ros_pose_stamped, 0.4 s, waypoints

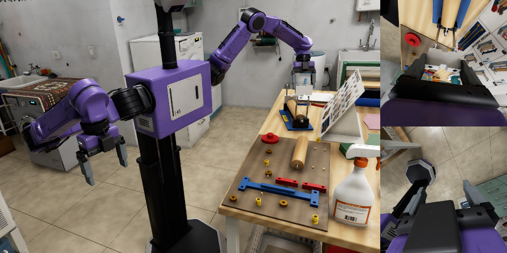R 259 -460 270, 0 0 -100, 0 -100 0, 94. L 376 589 240, 23 -33 -91, 82 58 0, 80. Base. Camera 864 -729 661, -64 64 -42, 73 68 -9
right_pose: {position: {x: 0.2591, y: -0.4602, z: 0.2698}, orientation: {x: 1.000, y: 0.000, z: 0.000, w: 0.000}}
right_gripper: {position: 0.0940}
left_pose: {position: {x: 0.3764, y: 0.5890, z: 0.2403}, orientation: {x: 0.449, y: 0.869, z: -0.096, w: 0.183}}
left_gripper: {position: 0.0796}
base: {forward: 0.0000, left: 0.0000, turn_left: 0.000}

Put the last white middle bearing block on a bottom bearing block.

left_pose: {position: {x: 0.3763, y: 0.5895, z: 0.2219}, orientation: {x: 0.456, y: 0.865, z: -0.097, w: 0.183}}
left_gripper: {position: 0.0706}
